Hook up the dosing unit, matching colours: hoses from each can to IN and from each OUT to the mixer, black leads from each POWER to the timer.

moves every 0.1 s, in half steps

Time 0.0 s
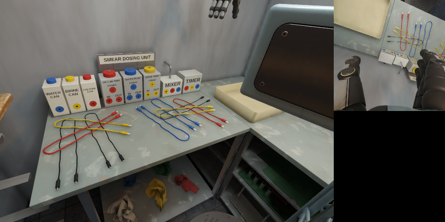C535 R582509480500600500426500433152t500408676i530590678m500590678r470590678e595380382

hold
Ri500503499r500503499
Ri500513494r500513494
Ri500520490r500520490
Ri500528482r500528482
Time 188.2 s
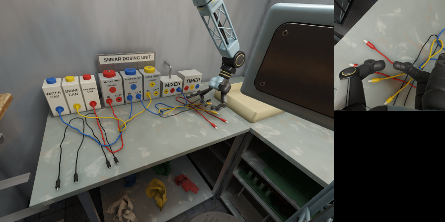C535 R571617428470591472410482539018t500478658i530624657m500520660r470625657e523469409

R506492500480448505500
R506498500480448505500
R505500497480448503500
R505502497482448499500
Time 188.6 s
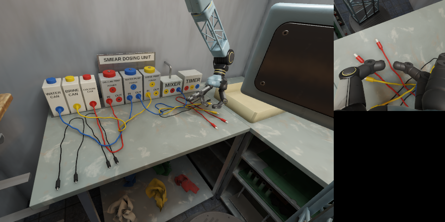C535 R573617428481586452402483508018t500478658i530624657m500520660r470625657e521476408

R503502497480448496500
R503504497481448494500
R503506497483448493500
R504510495484452491500
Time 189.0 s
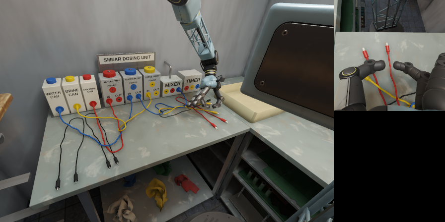C535 R574617427510577437407485467018t500478658i530624657m500520660r470625657e514486403

R502518492488464492500
R502526492493476496500
R504522495497488497500
R501512496
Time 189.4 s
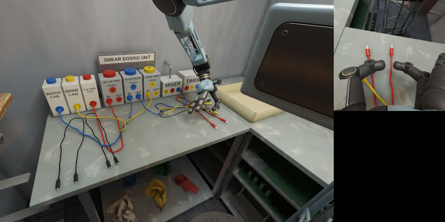C535 R575622425522573436412486454018t500478658i530624657m500520660r470625657e510494399

R499506498
hold
R500500500
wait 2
R504512478506500502500
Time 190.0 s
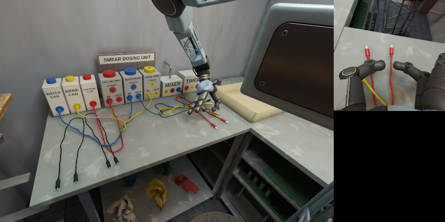C535 R575622425522574436412486454018t500478658i530624657m500520660r470625657e509494398

R508526459510500503500
R509534446510500503500
R508536450510500503500
R504536466508500502500
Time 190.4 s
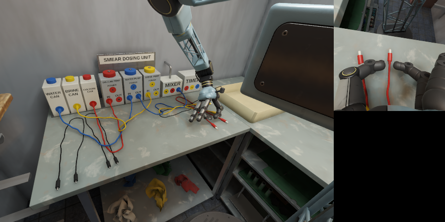C535 R577629415521578441413488453018t500478658i530624657m500520660r470625657e506494395

R501532482
R500526492502500501500
R501520498
R500512500
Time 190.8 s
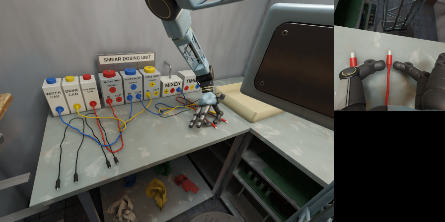C535 R577635413520580443413488453018t500478658i530624657m500520660r470625657e506497395

R500506500
R498506499
hold
Rt500499502
hold
Rt500500502m500498500
Rt500503501m500495500
